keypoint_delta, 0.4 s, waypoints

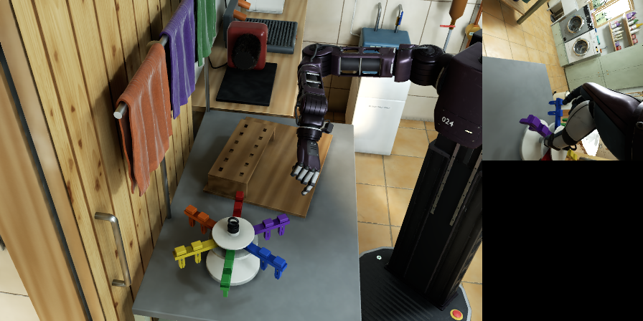R 168 860 929, -40 91 -12, 29 0 -96, 42, tips 13 2 104, 13 76 105, 5 37 62, -8 34 55, -18 33 50. Base. Camera 1093, 1 65 76, 100 -2 0

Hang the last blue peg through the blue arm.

R499492516518507516513507506t500500500i500500500m500500500r500500500l500500500 B500500500
